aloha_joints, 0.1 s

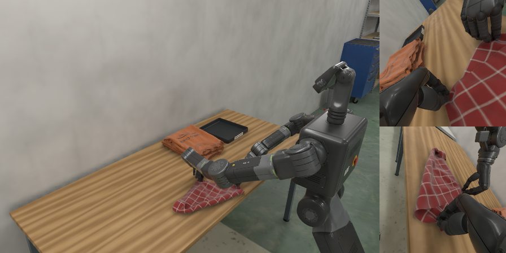R joints 61 34 -97 104 36 -42 39, 400 -20 19, 1 1 -100, 63 77 2, 0, tips 14 41 124, 21 50 125, 4 48 125, -13 47 121, -28 49 109. L joints 60 15 -67 42 95 -58 -67, 577 79 19, 0 0 -100, -21 98 0, 0, tips 15 -37 125, 21 -50 126, 5 -48 125, -13 -47 121, -28 -49 110. Torso joints 364. Base. Camera -277 1149 992, 60 -68 -43, -74 -67 2
[1.047, 0.261, -1.163, 0.730, 1.650, -1.020, -1.175, 0.00, 0.015, -0.037, 0.125, 0.021, -0.050, 0.126, 0.005, -0.048, 0.125, -0.013, -0.047, 0.121, -0.028, -0.049, 0.110, 1.063, 0.590, -1.697, 1.820, 0.626, -0.729, 0.678, 0.00, 0.014, 0.041, 0.124, 0.021, 0.050, 0.125, 0.004, 0.048, 0.125, -0.013, 0.047, 0.121, -0.028, 0.049, 0.109, 0.364, 0.000, 0.000, 0.000]

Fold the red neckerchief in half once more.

[1.057, 0.333, -1.175, 0.872, 1.615, -1.019, -1.030, 0.00, 0.021, -0.076, 0.103, 0.019, -0.027, 0.113, 0.005, -0.037, 0.119, -0.013, -0.047, 0.121, -0.028, -0.049, 0.110, 1.086, 0.618, -1.671, 1.879, 0.635, -0.784, 0.707, 0.00, 0.021, 0.080, 0.102, 0.019, 0.027, 0.114, 0.005, 0.036, 0.118, -0.013, 0.047, 0.121, -0.028, 0.050, 0.109, 0.364, 0.000, 0.000, 0.000]
